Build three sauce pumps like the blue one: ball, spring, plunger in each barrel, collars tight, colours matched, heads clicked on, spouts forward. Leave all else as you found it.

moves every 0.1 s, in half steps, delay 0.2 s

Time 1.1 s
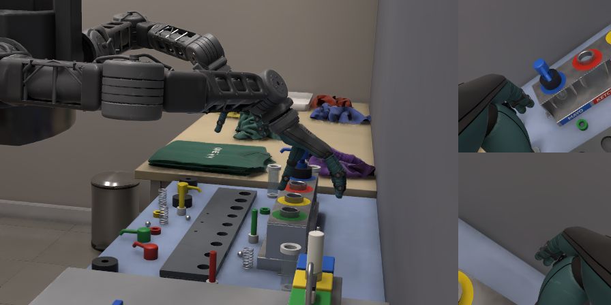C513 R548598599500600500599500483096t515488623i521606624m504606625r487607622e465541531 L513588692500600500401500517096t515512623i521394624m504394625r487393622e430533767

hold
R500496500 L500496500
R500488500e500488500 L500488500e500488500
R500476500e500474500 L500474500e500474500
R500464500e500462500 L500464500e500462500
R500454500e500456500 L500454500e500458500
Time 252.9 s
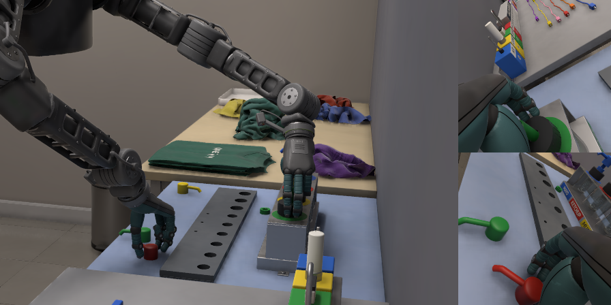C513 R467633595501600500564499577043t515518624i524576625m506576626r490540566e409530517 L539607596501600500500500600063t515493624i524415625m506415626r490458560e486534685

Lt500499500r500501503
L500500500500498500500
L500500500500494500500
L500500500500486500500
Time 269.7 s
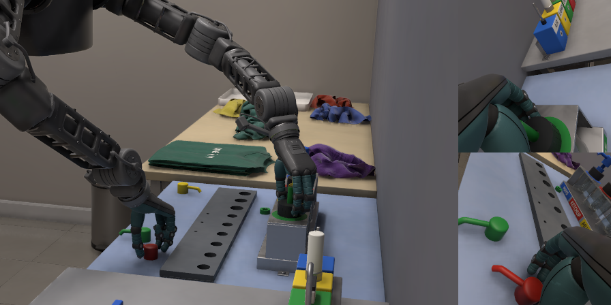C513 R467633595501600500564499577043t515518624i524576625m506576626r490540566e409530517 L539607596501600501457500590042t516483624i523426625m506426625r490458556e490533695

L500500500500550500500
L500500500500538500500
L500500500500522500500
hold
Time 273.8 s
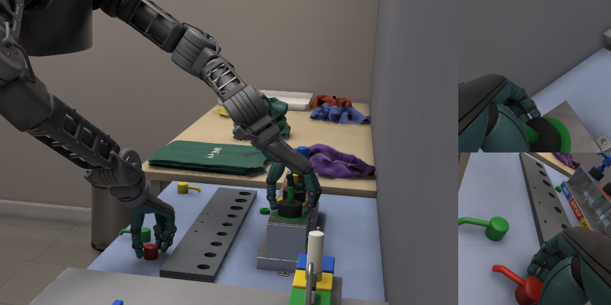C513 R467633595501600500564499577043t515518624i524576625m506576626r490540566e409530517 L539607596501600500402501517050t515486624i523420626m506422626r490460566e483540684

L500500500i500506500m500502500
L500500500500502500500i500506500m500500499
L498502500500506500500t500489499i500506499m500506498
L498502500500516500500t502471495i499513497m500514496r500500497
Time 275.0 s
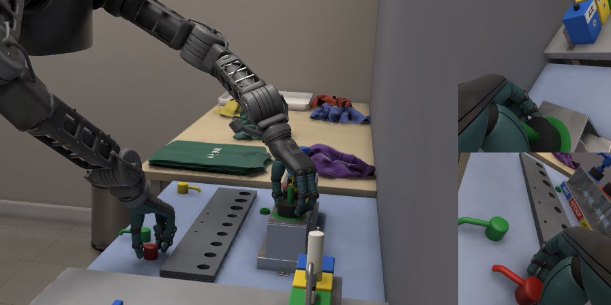C513 R467633595501600500564499577043t515518624i524576625m506576626r490540566e410530517 L539608596500600500433500574042t516483625i524426626m505426625r490459560e487538694

L500502502500562500500t504459486i497523494m500522492
L500502500500558500500t504456483i497525492m500523491r500499498
L500500500500544500500r500499499
L500502500500526500500t503457484i497524493
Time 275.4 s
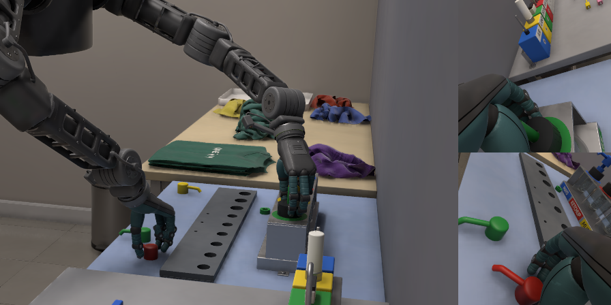C513 R467633595501600500564499577043t515518624i524576625m506576626r490540566e409530517 L539608596501600500479500598042t516483625i525426626m506427625r490458556e488534691

L500500502500516500500m500522492
L498500502502514500500t501455483m500522491
L498502502502514500500i496525492
L498500502500512500500m499523491
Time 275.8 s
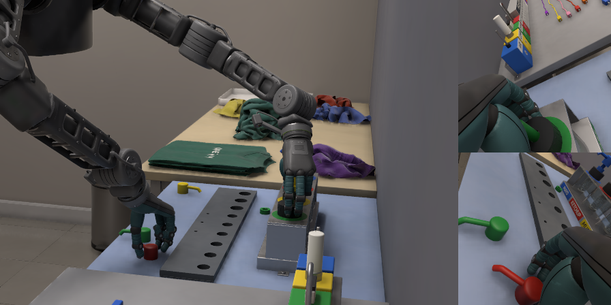C513 R467633594501600500564499577043t515518624i524576625m506576626r490540566e409530517 L539608596501600500493500600042t517483624i525426626m506427625r490457555e487535688

L500500502500508500500
hold
hold
hold
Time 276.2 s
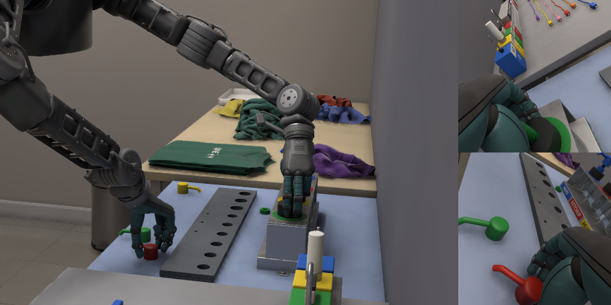C513 R467633595501600500564499577043t515518624i524576625m506576626r490540566e409530517 L539608596501600500500500600042t516483624i523426625m505427625r490457555e486534685

hold
Lt500472493i499515497m501514496
Lt500495500i500503500m500503500
Lt500502500i500498500m500498500
Lt500503500i499496500m499497500
L500502502t499507499i499493499m500493499r500501502
Lt499508499i500489499m501489499r500501505
Lt499504500i500493500m501493500r500503506
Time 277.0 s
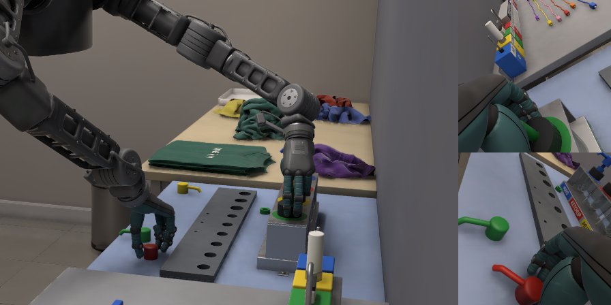C513 R467633595501600500564499577043t515518624i524576625m506576626r490540566e409530517 L539608596501600500500500600049t517486625i523422626m504423626r490457556e486534685

Lt499500500i500499500m501498500r500502506
Li500502500r500501505
Lm501501500r500500504
Lt500499500
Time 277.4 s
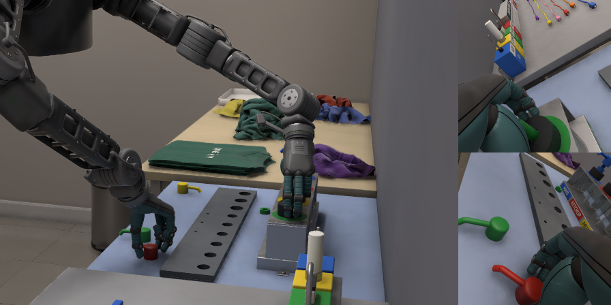C513 R467633595501600500564499577043t515518624i524576625m506576626r490540566e409530517 L539608596501600500500500600062t516492624i523414625m505415625r490460562e486534685

L500500500500498500500
L500500500500494500500
L500500500500486500500
L500500500500472500500
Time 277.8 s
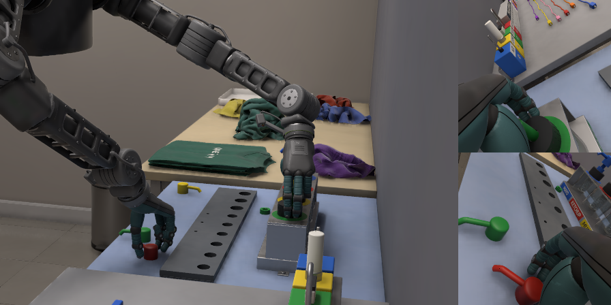C513 R467633595501600500564499577043t515518624i524576625m506576626r490540566e409530517 L539608596501600500500500600060t515491624i523416625m506416625r490460566e486534685

L500500500500456500500
L500500500500444500500
L500498500498438500500e510500531
L500498498498438500500
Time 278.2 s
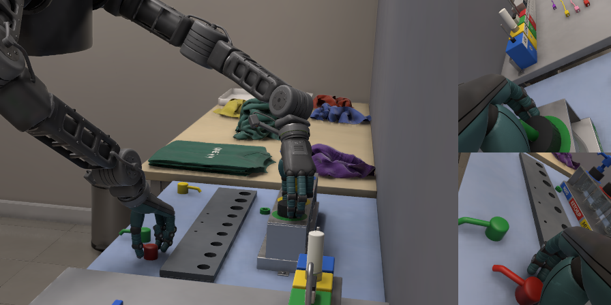C513 R467633595501600500564499577043t515518624i524576625m506576626r490540566e409530517 L539608596501600501479499598060t515491624i523416625m506416625r490460566e488535691

L498500498498436500500
L500500500500430500500
L500500500500424500500
L500500500498420500500
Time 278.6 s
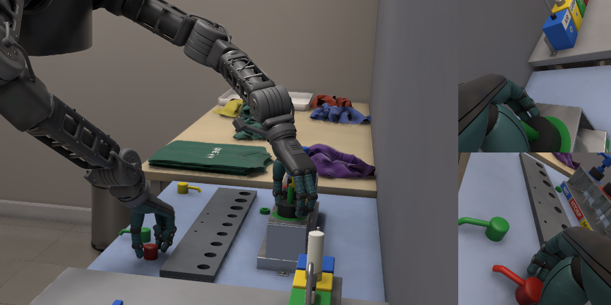C513 R467633595501600500564499577043t515518624i524576625m506576626r490540566e409530517 L539608596501600500434500575060t515491624i523416625m506416625r490460566e489535694

L500500498498424500500
L502500500500440500500e483500455
L500500500500462500500
L502498500500482500500
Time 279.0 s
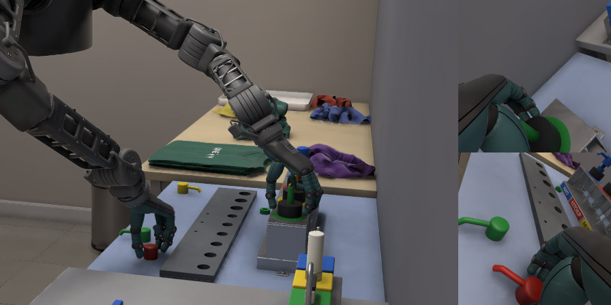C513 R467633595501600500564499577043t515518624i524576625m506576626r490540566e409530517 L539608596501600500406501534060t515491624i523416625m506416625r490460566e486538689

hold
L500500500
hold
Lt500494500i500505500m500505500
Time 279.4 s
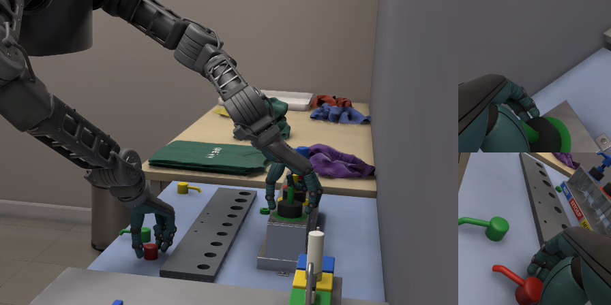C513 R467633595501600500564499577043t515518624i524576625m506576626r490540566e409530517 L539608596500600500401500517060t515491624i523416625m506416625r490460566e484537684

hold
Lt500495500i500505500m500505500
Lt500496500i500505500m500505500
Lt500501500i500505500m500505500
Li500504500m500505500
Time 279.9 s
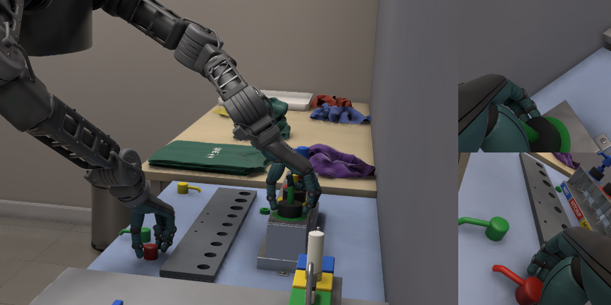C513 R467633595501600500564499577043t515518624i524576625m506576626r490540566e409530517 L539608596500600500402500517049t515486624i523421625m506422625r490460566e484537684

Lt500495500i500501500m500502500
Lt501475496i499509499m500508498r500499498
Lt503460488i499517496m499516494r500500497
Lt504456484i498521494m499520492
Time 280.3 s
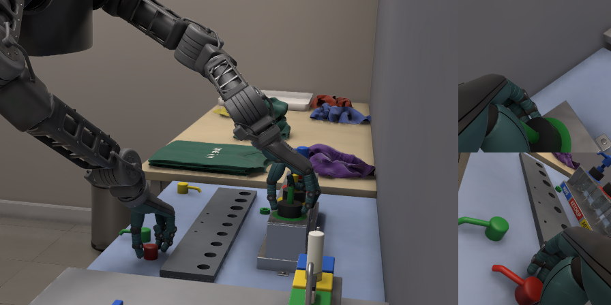C513 R467633595501600500564499577043t515518624i524576625m506576626r490540566e409530517 L539608596500600500402500517046t515486624i523424625m506425625r490460566e484537684

Lr500500497
Lt505456483i498524494m500523492r500500497
hold
Lr500499497
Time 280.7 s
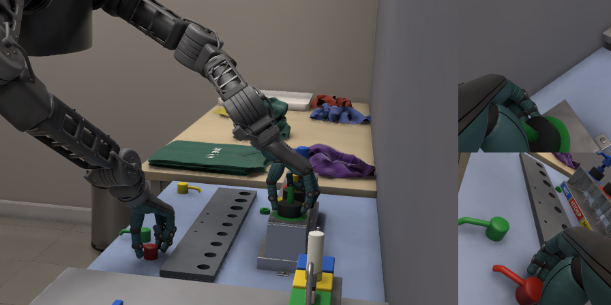C513 R467633595501600500564499577043t515518624i524576625m506576626r490540566e409530517 L539608596500600500402500517042t515482624i523425625m506425625r490460562e484537684

hold
L500500498500506500500
L500500498500512500500t505455483r500499498
L500500498500522500500
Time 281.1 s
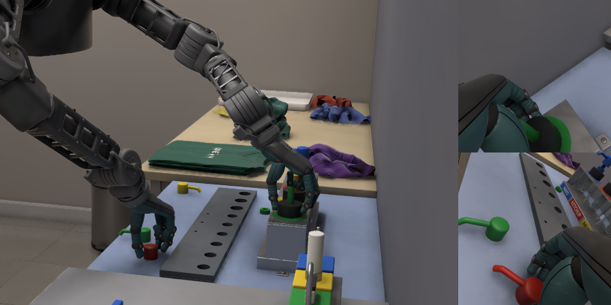C513 R467633595501600500564499577043t515518624i524576625m506576626r490540566e409530517 L539608596500600500402500519042t515483624i525425625m507426625r490459558e484537685

L500500498500530500500
L500500498500530498500m498522492r500499499
L500500498500526498500
L498500498500524500500
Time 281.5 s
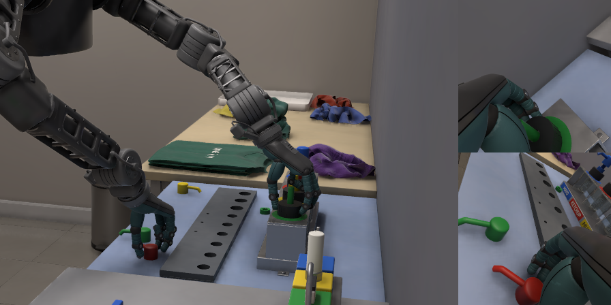C513 R467633595501600500564499577043t515518624i524576625m506576626r490540566e409530517 L539608596500600500406500534042t517483624i525425625m507426625r490458557e486537688

L498500498500524500500
L500500500500500500500
Lt498455482m501520492
hold
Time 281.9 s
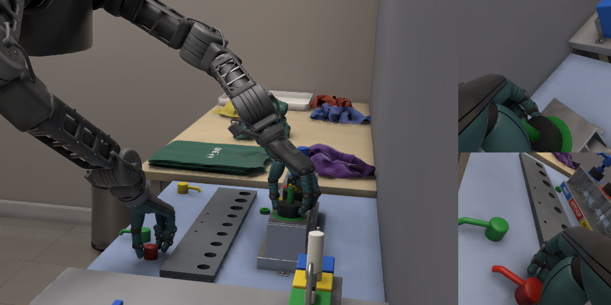C513 R467633595501600500564499577043t515518624i524576625m506576626r490540566e409530517 L539608596501600501412500548042t521483624i524425625m505427625r490457556e487537691

hold
hold
L500500498500502500500
L498500496500510500500t498455483
L498500494498518500500
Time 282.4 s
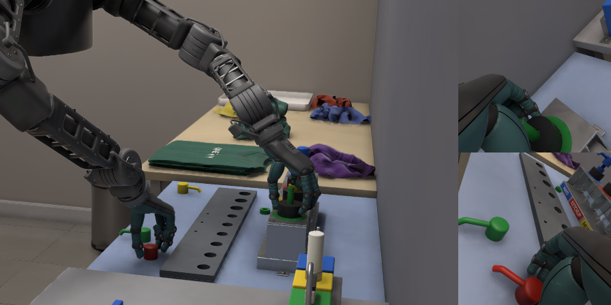C513 R467633595501600500564499577043t515518624i524576625m506576626r490540566e409530517 L539608596501600501410500543042t519483624i525425625m506427625r490457556e487537690

L498500494498522500500
L498500494500524500500
L498500494500524500500
L498500494498522500500t496455482
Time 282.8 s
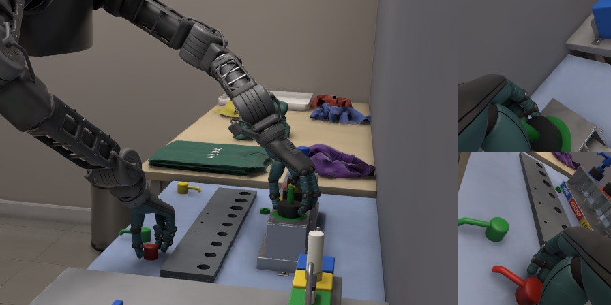C513 R467633595501600500564499577043t515518624i524576625m506576626r490540566e409530517 L539608596500600500415500553042t519483624i524425625m505427625r490457556e487537692

L496500494498518500500
L496500494498514500500
L500500498500498500500
Lt493455482
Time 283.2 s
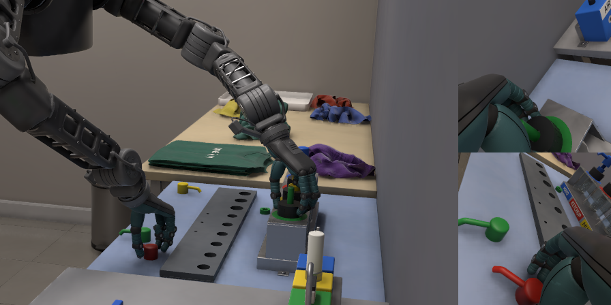C513 R467633595501600500564499577043t515518624i524576625m506576626r490540566e409530517 L539608596500600500422500563041t520483624i524425625m505427625r490457556e488537694

hold
hold
hold
Rt500505500i499495500m500494499 L500500498500494500500t498466490i498518496m501515495
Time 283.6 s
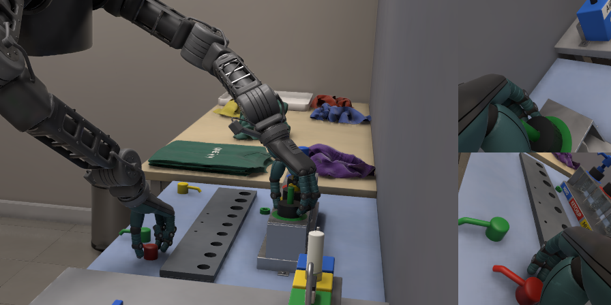C513 R467633595501600500564499577043t515518624i524576625m506576626r490540566e409530517 L539608596500600501420500560042t519483624i524425625m505427625r490457556e488537693

L500500498500486500500t497488498i499506499m501505499
Rt500505500i500495500m500495500 L500500498500490500500t500501500i500499500m500499500
R500500498t500504500i500496500m500496500 Lt501502500i500497500m499497500
Rt500504500i500496500m500496500 Lt501504500i500495500m499495500
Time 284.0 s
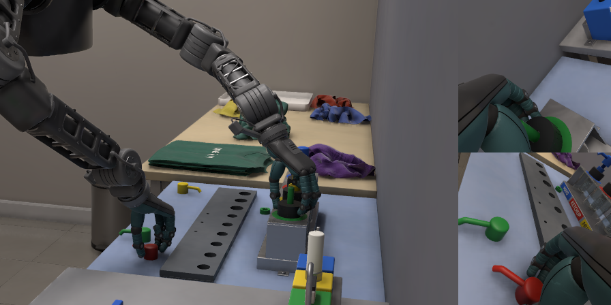C513 R467633595501600500564499577034t515522624i523571625m506571625r490540566e409530517 L539608596500600501416500555044t518485625i524425625m506426625r490457556e487537692

Rt500504500i500496500m500495500 L500498498t499510500i500487500m500487500r500502504
Rt500504500i500496500m500495500 L500486500t497508500i500492500m501491500r500503506
Rt500499500i500495500m500495500 L500472502t497503500i500497500r500502507
Rt500503499i500499499m500499499 L502450502t498499500r500501505
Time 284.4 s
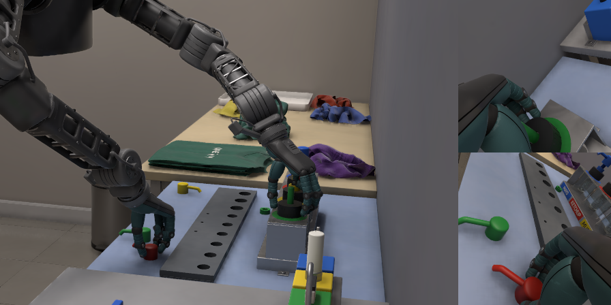C513 R467633594501600500564499577026t515526624i524567625m506566625r490540566e409530517 L539607596500600501416500555062t518492625i524415626m505417626r490458559e487537692

Rt501510497i499498499m500498498r500500498 L500432504t499498500r500500503
R500494500t502517496i499496499m500496498r500500497 L497418516502508498500r500500502e526462534
R502486502t501516496i499494499m500493498r500500497 L493418536506516494500t499499500e530456552
R513476509500494500500i499492498r500500497 L489440565509524493500
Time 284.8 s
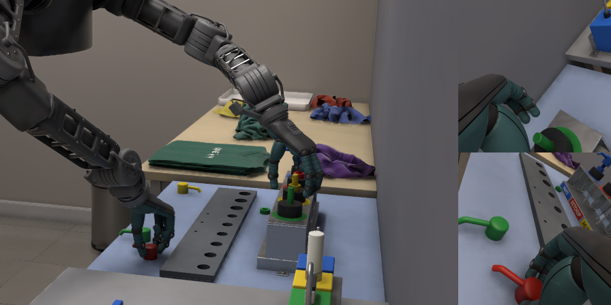C513 R467633594501600500564499577024t515527624i524566625m506565625r490541565e409530517 L539595596500600500417500555063t516493625i524415626m506415625r490460565e490534695

R527468518500490500500m500492497r500500497 L483470591511528493500
R546460531500488500500m500492497r500500497 L481494603511528493500
R559456542500486500500r500500497 L480508605509526493500
R573454547500484500500 L482520605509526493500e490490606
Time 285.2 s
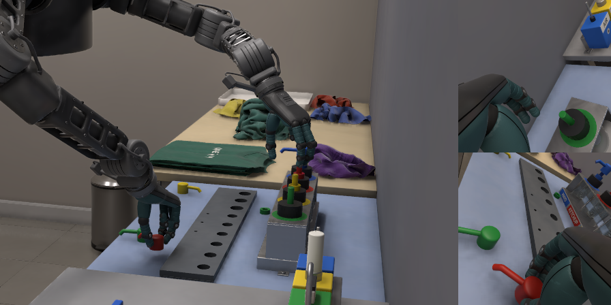C513 R472626598501600500560499580022t515528624i524566625m506565625r490541560e415527517 L536584614508599507429501571063t515492625i524415626m506415625r490460566e495527717

R579452550500486502500r500501497 L482528605509526493500e483490603
R580452552500486502500 L485532601507524492500e475494596
R580452554500486500500 L485538599507524492500e469494592
R580452554500486500500r499501499 L487544597507524490500e466494586
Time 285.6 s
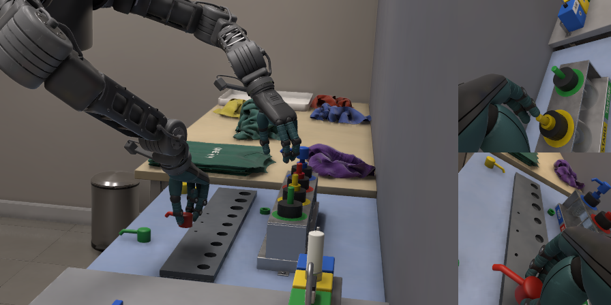C513 R486617607501600500552500586022t515528624i524566625m506565625r490541557e427525521 L533589634515598510442500582063t515492625i524415626m506415625r490460566e493526734

R580454552500486500500 L487548595505522490500e462494579
R580454552500486500500 L489556591505522492500
R582454554502488500500 L490562587505522492500
R582456554500488498500 L494570582503522490500
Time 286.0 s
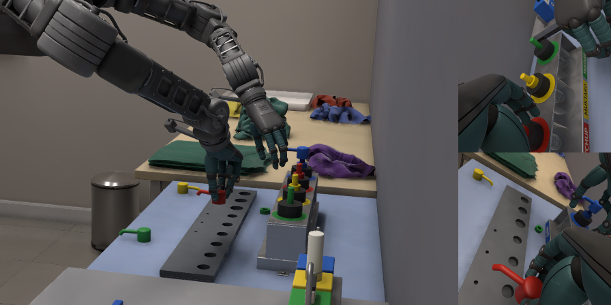C513 R503607618500600500542500591022t515528624i524566625m506565625r489542556e444521530 L530598655524597511457501590063t515492625i524415626m506415625r490460566e485525753

R580456554500486498500 L499574574503522490500
R582456554500486500500e557496568 L502574558503518492500
R584458554500486500500e555496574 L507568539502514494500
R584458554500486498500e552498582 L509556519500512496500
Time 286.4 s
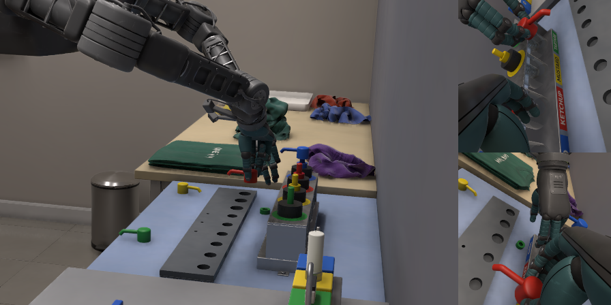C513 R521598630501600500533499594022t515528624i524566625m506565625r489542556e456521542 L530613672532594509472500596063t515492625i524415626m506415625r490460566e478525764

R580462552500486498500 L507540509500508496500
R573466547500486500500 L504526502
R561476540500488500500 L502516500
R548484532500490498500
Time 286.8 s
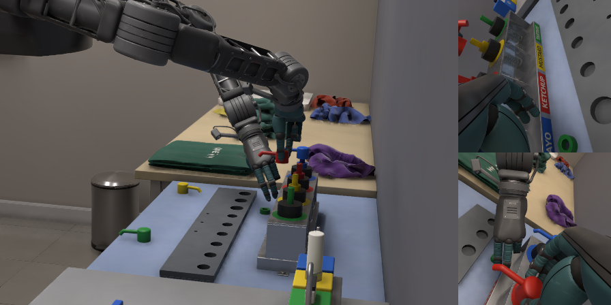C513 R538589642501600500522499597022t515528624i524566625m506565625r489542556e467520559 L531624676536593507480501598063t515492625i524415626m506415625r490460566e477528763

R535492521500490498500
R519498511500492500500 L500500500
R510502505498496500500 L500500500500502500500
hold
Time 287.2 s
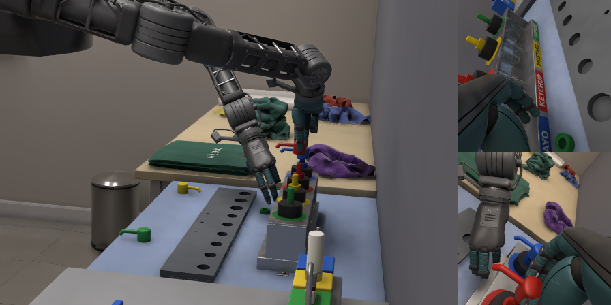C513 R547586648500600501514499599022t515528624i524566625m506565625r489542556e473521577 L532625676536593507479500598063t515492625i524415626m506415625r490460566e477529762

L500500500500500500500
hold
hold
hold
Lt500502500i499497500m500505498
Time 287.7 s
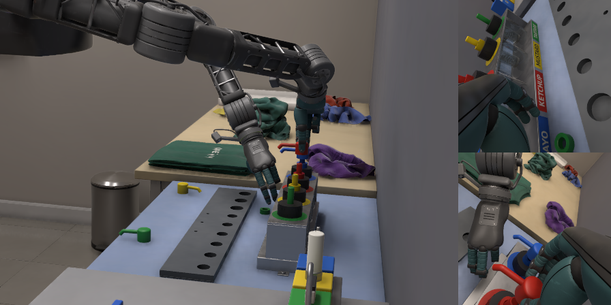C513 R548587648501600500513500599022t515528624i524566625m506565625r489542556e473521578 L532625676536593507480500598063t515492625i524415626m506415625r490460566e477529762

Lt500508501i497490501m499522490
Lt500515500i494484500m499535472
Lt500516498i493485498m500532458
Lt500511498i496491498m500518467
Lm501506480
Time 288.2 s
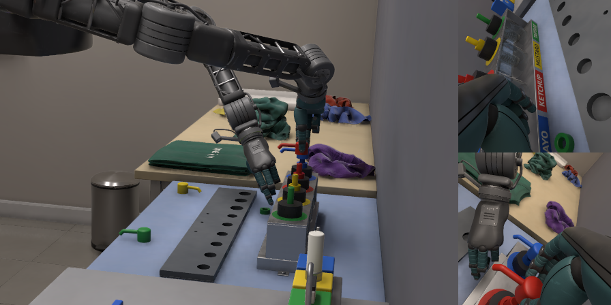C513 R548587648501600500513500599022t515528624i524566625m506565625r489542556e473521578 L532625676536593507480500598066t515504625i519401626m506446604r490460566e477529762

Li498499499m501502493
Lm501500495
hold
R500502498502498502500 Lt500485501i500511502
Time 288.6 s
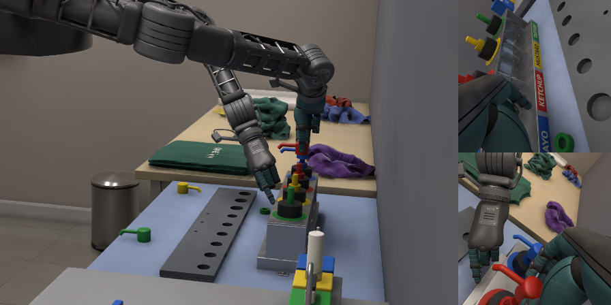C513 R548587648501600500513500599022t515528624i524566625m506565625r489542556e473521578 L532625676536593507480500598071t515512623i515395624m506457576r490460566e477529762

R498504496504496502500
R496512496504494502500 Lt500491500i500509501
R496522496504494502500t500513497r500501500 Lt500496500i500506500
R496526498504496502500 Lt500497500i500501500
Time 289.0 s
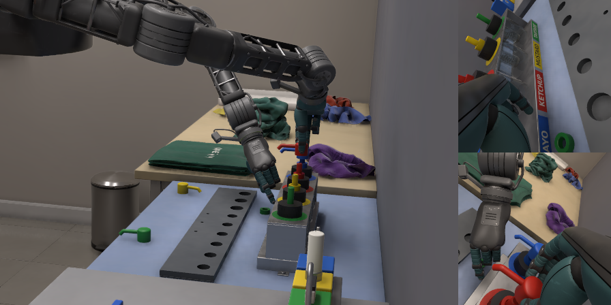C513 R548588647500600502511498599022t515528624i524566625m506565625r489542556e473522578 L532625676536593507480500598052t515498624i515406625m507456574r490460566e477529762

R498520498 Lt500492501i500506501m500500499r500500499
R502512498 Lt500500501i500502500m499500500r500500501
R502510500 Lt500502500m500500501r500500501
R500508500 Lm500500501
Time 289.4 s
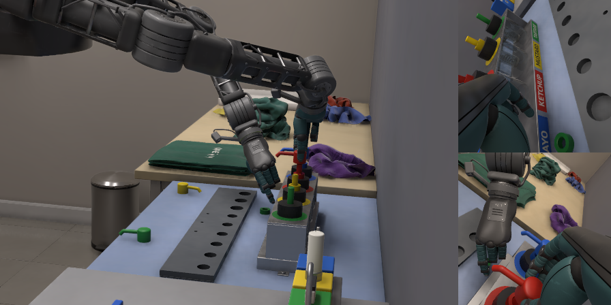C513 R547592647498600504509496600023t515528624i524565625m506565625r489543556e472525580 L532625676536593507480500598044t515493625i515411626m507456574r490460565e477529762

hold
hold
hold
R500506500t501518494i499491497m499491496 L498500500t500490500i500511500
R500510500t503529489i498485495m499485493 L496500502502498500500t500489500i500512500
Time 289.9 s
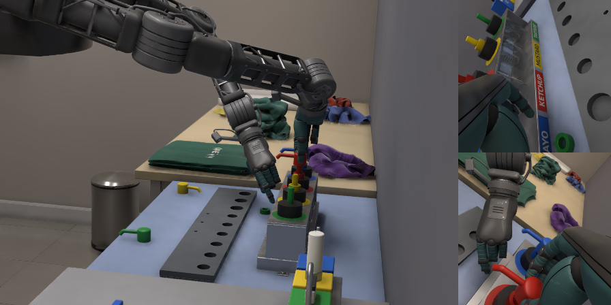C513 R547593647498600504509496600023t515528624i524565625m506564625r489543556e472526581 L532625676536593507480500598048t515496625i515410625m506456574r490460566e477529762

R498516500t503534486i498483494m499483492 L494502502t500490500i500512500
R496522500i498482494 L494504502t500492500i500505500
R494526498498500502500 L496504500t500498500i500504500
R492528495 L498506500t500498500
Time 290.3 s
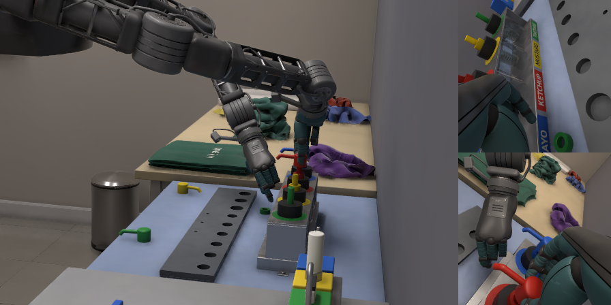C513 R547594647498600504509496600021t515529624i524565625m506564625r489543556e472526581 L531625676536593508479499598032t515486625i515422625m506456574r490460566e476530763

R492526495 L498512500i500503500
R492526493t505534485i496483494 L498518500t501490498i501511498m500500498r500500498
R492526495498500502500 L496530502t500496499i500504499m500500499r500500499
L496536502t499500500i500497500m500500501
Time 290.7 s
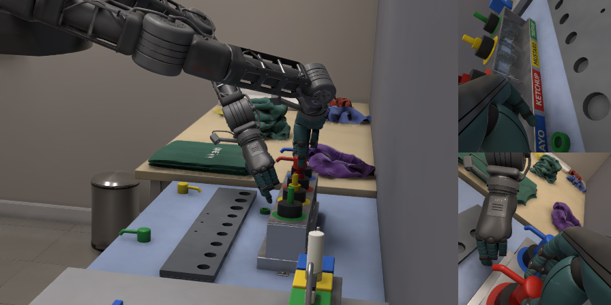C513 R547595647498600504509497600020t514529624i525564625m505564624r489543556e472527582 L531627676536593508479500598026t515483625i515426625m506456574r490460566e476531762

L496530500m500500501r500500501
L496520500t500502501
R492524495 L498512502
L496508502i499499500
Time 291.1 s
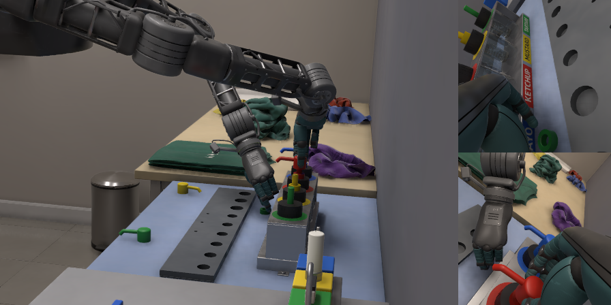C513 R547595647498600504509497600021t514529624i524565625m505564624r489543556e472527582 L531634676536593508479500598023t515480624i516427625m506457574r490460566e476535760

hold
hold
hold
hold
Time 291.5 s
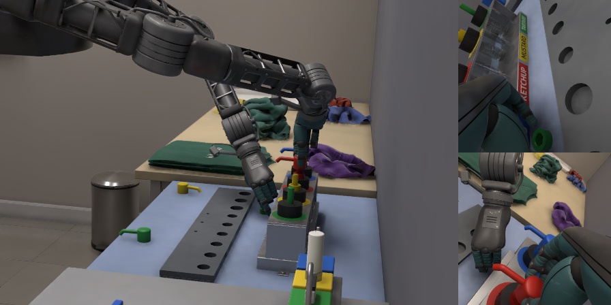C513 R547595647498600504509497600021t514529624i524565625m505564624r489543556e472527582 L531635676536593508479500598024t515480625i515426625m506456574r490460566e476536759

hold
hold
L494502502
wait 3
R496512498500500500500t502518495i499491498m500491497 L496500500500498500500t500494500i500504501
R498500500t500499500i500499500m500499500
